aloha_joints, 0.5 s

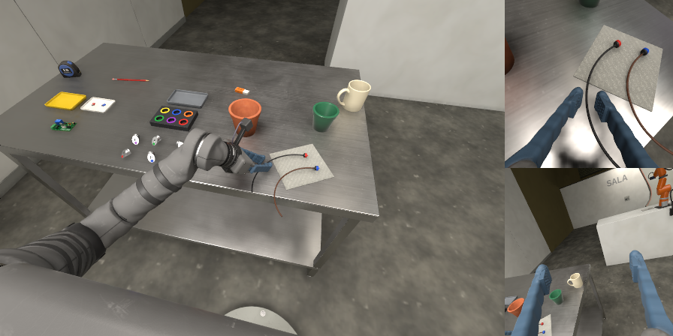R joints 8 56 66 126 -124 99 -21, 395 -524 498, 98 17 -7, 16 -98 -12, 124. L joints 22 31 -34 118 -164 80 -19, 548 81 19, 53 -49 -69, -68 -73 0, 20. Camera 94 16 570, 61 13 -78, 22 -98 0
[0.389, 0.550, -0.595, 2.054, -2.859, 1.397, -0.331, 0.16, 0.138, 0.982, 1.152, 2.203, -2.170, 1.720, -0.358, 1.00]

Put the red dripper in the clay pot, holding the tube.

[0.385, 0.548, -0.596, 2.048, -2.859, 1.389, -0.332, 0.03, 0.138, 0.982, 1.150, 2.203, -2.170, 1.720, -0.358, 1.00]
